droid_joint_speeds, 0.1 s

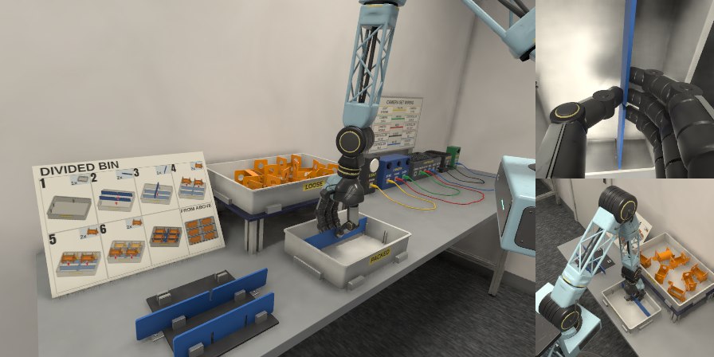R joints 6 40 -2 135 -7 -2 16, 519 -67 64, 10 -3 -99, 95 -28 11, 0, tips 0 -12 175, 30 10 178, 0 9 177, -30 8 177. Torso joints 603. Camera 232 717 454, 54 -79 -28, -82 -58 4

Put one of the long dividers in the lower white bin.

[-0.01, 0.12, -0.01, -0.04, 0.01, -0.08, 0.00, 1.00, 0.000, 0.000, 0.000, 0.000, 0.000, 0.000, 0.000, 0.000, 0.000, 0.000, 0.000, 0.000, 0.000]
